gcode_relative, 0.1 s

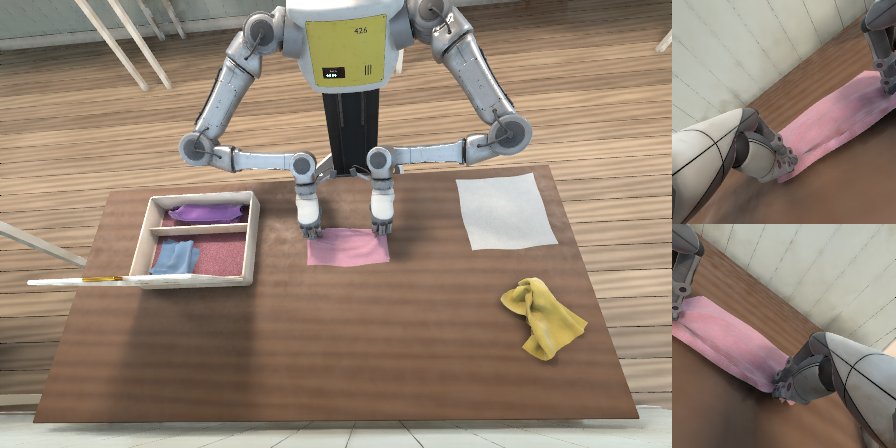R 540 -129 21, 17 1 -99, 99 0 17, 0, tips 17 43 136, 26 55 136, 6 55 136, -11 52 131. L 539 67 22, 17 0 -99, -99 1 -17, 0, tips 18 -47 134, 27 -51 135, 6 -54 136, -11 -52 132. Base. Camera 993 12 999, -44 -7 -89, 1 100 -9

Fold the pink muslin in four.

T1 G91 G1 X-1.1 Y-0.1 Z0.1
T1 M100 (thumb) -1.6 -7.9 3.9
T1 M100 (index) 1.2 5.9 1.9
T1 M100 (middle) 0.3 4.2 1.0
T1 M100 (ring) 0.0 3.1 0.0
T2 G91 G1 X-1.0 Y-0.1 Z0.0 A0.0 B0.0 C0.0 S0.6
T2 M100 (thumb) -0.8 7.9 3.3
T2 M100 (index) 1.5 -5.2 1.8
T2 M100 (middle) 0.2 -4.2 0.7
T2 M100 (ring) 0.0 -2.5 0.0
